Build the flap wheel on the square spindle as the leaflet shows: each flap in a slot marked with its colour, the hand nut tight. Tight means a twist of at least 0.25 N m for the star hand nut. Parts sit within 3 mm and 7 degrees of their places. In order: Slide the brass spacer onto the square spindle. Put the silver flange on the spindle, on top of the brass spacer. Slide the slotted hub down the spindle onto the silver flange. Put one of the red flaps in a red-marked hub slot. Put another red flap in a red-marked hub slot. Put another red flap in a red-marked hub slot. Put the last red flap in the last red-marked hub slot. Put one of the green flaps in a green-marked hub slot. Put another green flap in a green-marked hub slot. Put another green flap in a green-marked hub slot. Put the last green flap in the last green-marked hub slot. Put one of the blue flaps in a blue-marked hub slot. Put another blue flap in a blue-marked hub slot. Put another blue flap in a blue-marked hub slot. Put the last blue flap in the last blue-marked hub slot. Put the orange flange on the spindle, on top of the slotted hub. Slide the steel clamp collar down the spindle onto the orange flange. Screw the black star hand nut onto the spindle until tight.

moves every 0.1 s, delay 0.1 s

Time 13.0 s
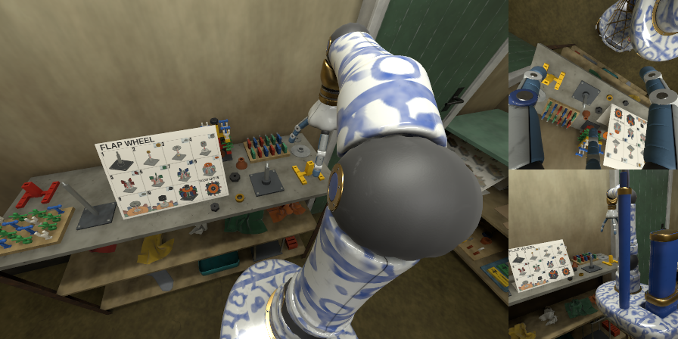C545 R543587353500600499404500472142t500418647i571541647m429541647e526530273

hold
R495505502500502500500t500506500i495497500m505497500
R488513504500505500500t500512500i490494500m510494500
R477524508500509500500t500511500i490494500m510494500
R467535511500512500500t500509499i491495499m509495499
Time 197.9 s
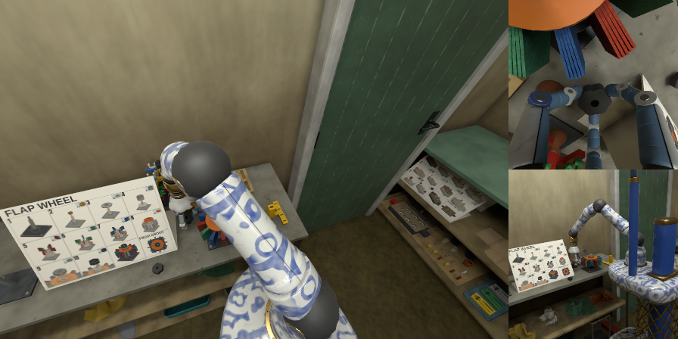C545 R434668352495600493420492440040t500474645i525514645m476515645e478555307

R528441502503459501500e535471485
R537450491504456501500e538470478
R546468476504456500500
R549485467504456499500
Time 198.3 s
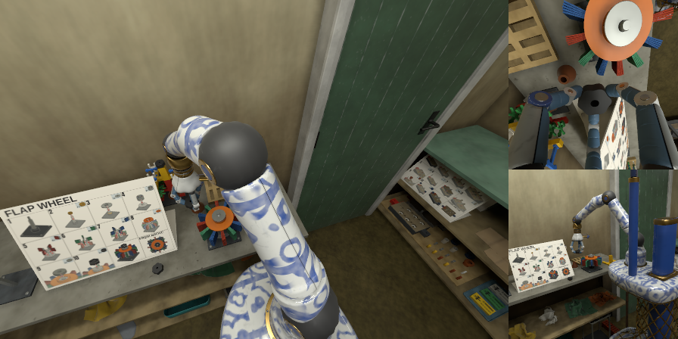C545 R445644353496600495462494408040t500474645i525514645m476515645e494543300

R542500470504456498500
R531509480504459497500
R517512490502474497500
R506510496
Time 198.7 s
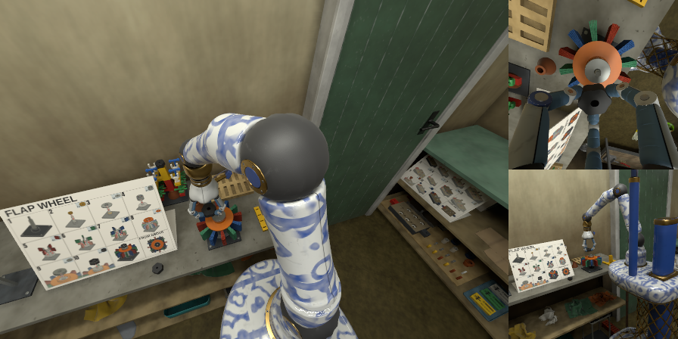C545 R462642342499600500523500403040t500474645i525514645m476515645e507535290

R501505499500498500500
R500502500500500500500
hold
hold
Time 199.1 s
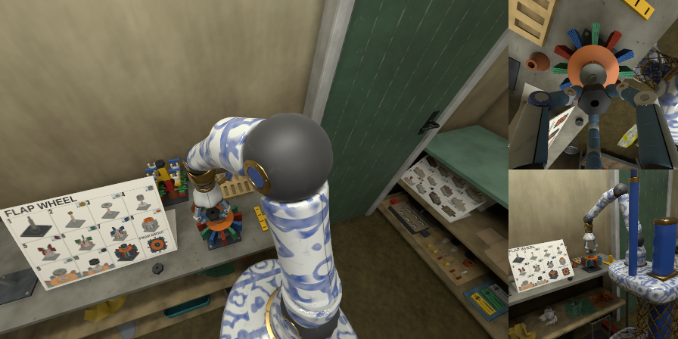C545 R464645341500600500532500405040t500474645i525514645m476515645e507535290

hold
R506503508497500498500
R510506515494500497500
R509506514495500497500
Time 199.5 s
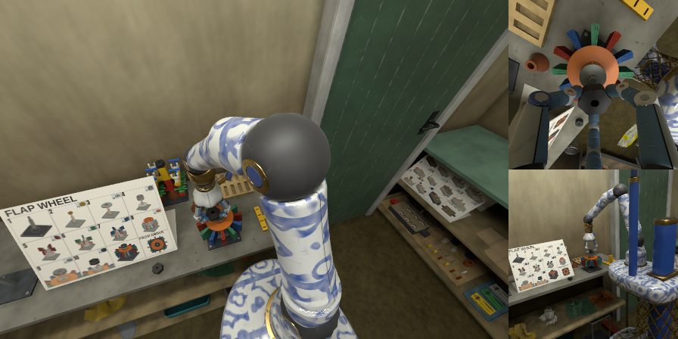C545 R465645342501600499531498405040t500474645i525514645m476515645e506535292

R504503507
R501505501
R500508500
R500507500
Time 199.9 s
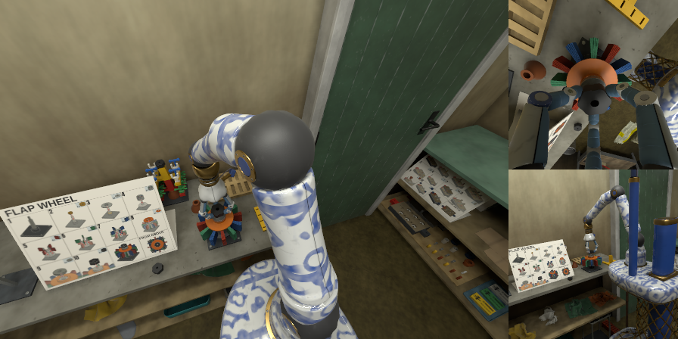C545 R467648345504600494531493405040t500474645i525514645m476515645e504537296

R501502500500500500500
hold
hold
R501502500501516499500
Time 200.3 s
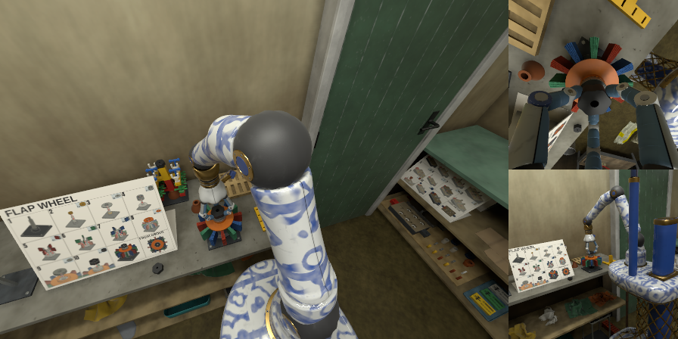C545 R467649345504600494531493405039t500474645i525515645m476515645e504538297

R501502500501533498500
R501502500502546498500
R501502500502552498500i466482479m532478479e493500494
R501502500502556497500
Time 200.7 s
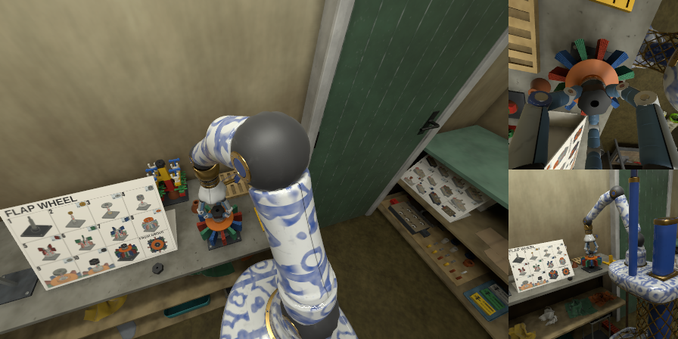C545 R467649345503600494492494400039t500474645i525514645m476515645e503538296

R500502500502557497500
R500502500502557497500
R500501500502557497500
R500501500502557497500
